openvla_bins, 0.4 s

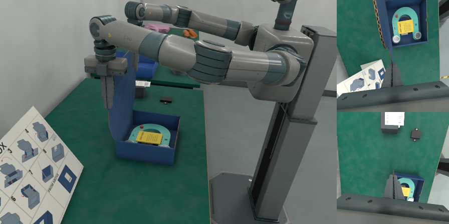R -160 -208 1242, -7 87 49, 99 12 -8, 2. L -209 -27 911, -6 87 48, 99 12 -9, 2. Base. Camera 715, 8 -87 -48

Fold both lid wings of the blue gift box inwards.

128 128 128 128 128 128 0 141 129 129 132 80 101 0 128 128 128
